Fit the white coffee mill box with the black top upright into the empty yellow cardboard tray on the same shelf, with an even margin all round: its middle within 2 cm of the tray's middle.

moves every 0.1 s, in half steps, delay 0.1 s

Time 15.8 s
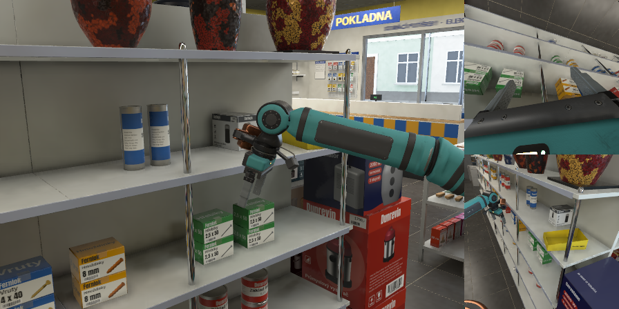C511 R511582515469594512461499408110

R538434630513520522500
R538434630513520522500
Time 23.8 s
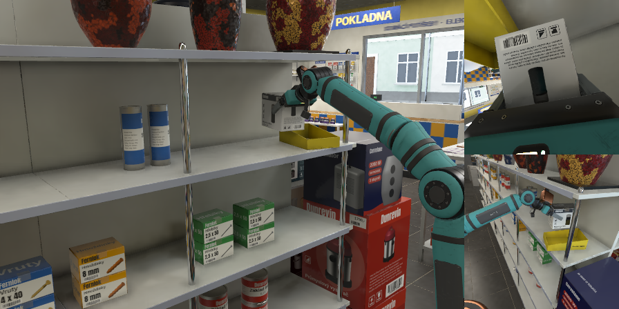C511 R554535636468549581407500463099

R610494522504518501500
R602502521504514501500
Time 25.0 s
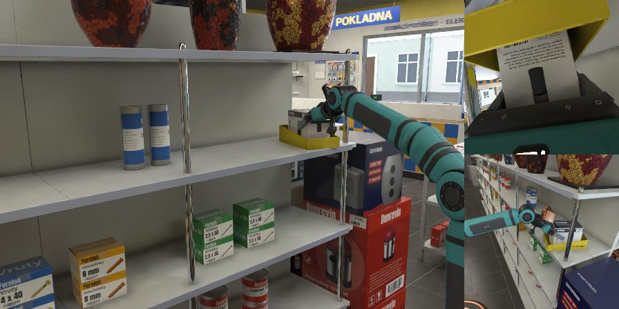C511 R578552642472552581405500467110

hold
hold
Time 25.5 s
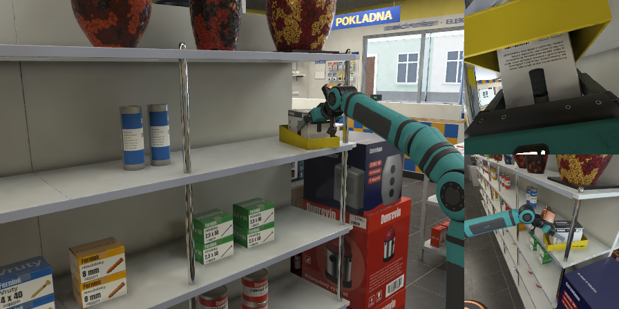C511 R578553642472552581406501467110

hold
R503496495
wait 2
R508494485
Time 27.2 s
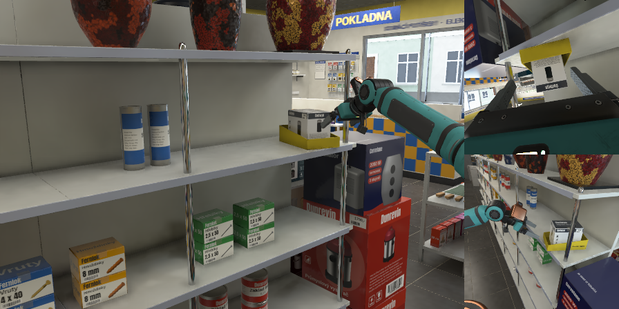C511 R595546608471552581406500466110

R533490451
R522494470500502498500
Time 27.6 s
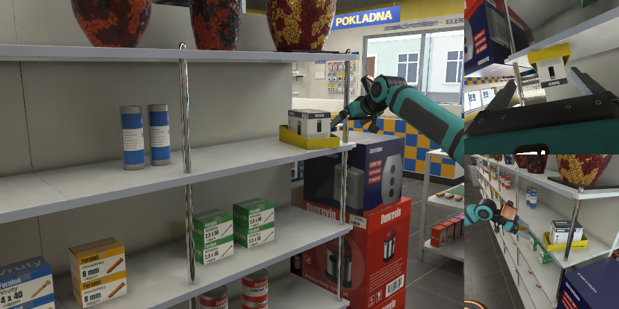C511 R600545600472552581406500467110

R502498500500500500500
hold
hold
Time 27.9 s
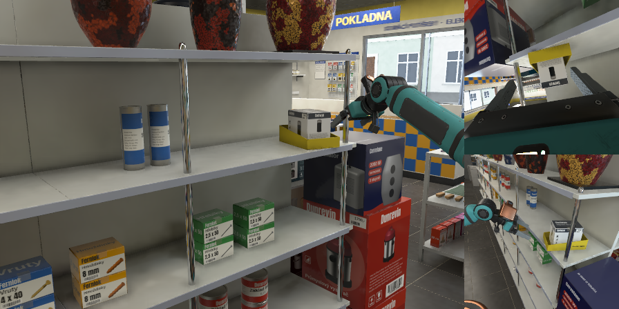C511 R600545600472552581406500467110

R504496497
hold
hold
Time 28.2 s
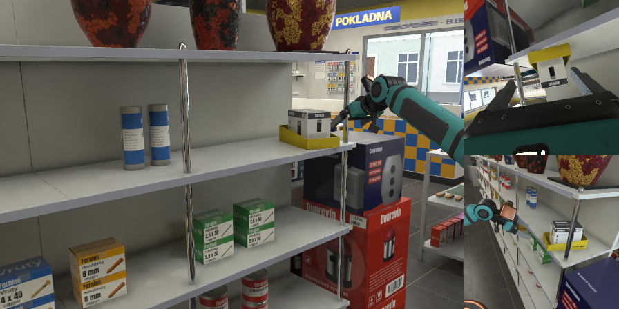C511 R600545600472552581406500467110

hold
hold
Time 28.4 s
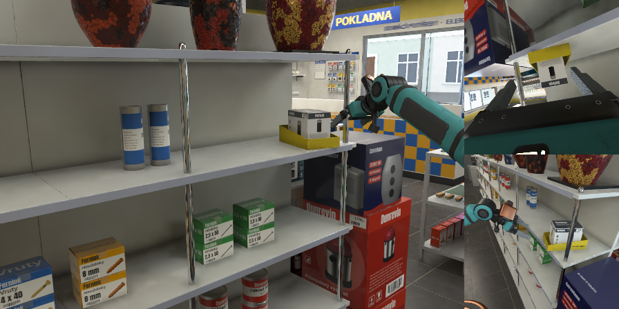C511 R600545600472552581406500467110

hold
hold
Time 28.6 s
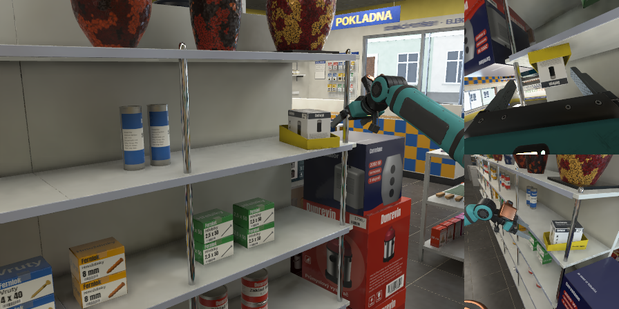C511 R600545600472552581406500467110

hold
hold
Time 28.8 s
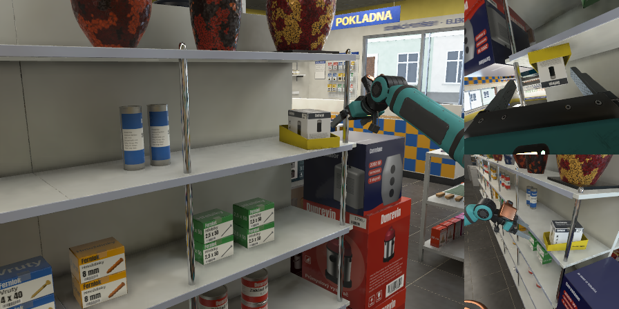C511 R600545600472552581406500467110

hold
hold
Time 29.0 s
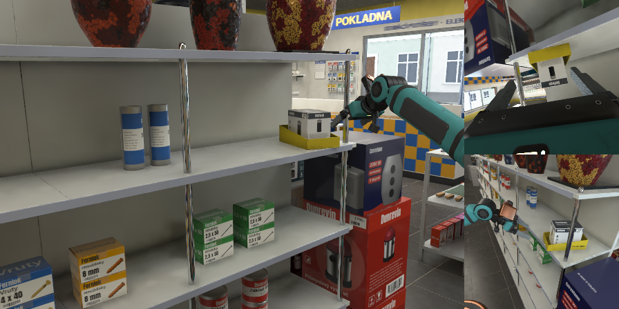C511 R600545600472552581406500467110

done
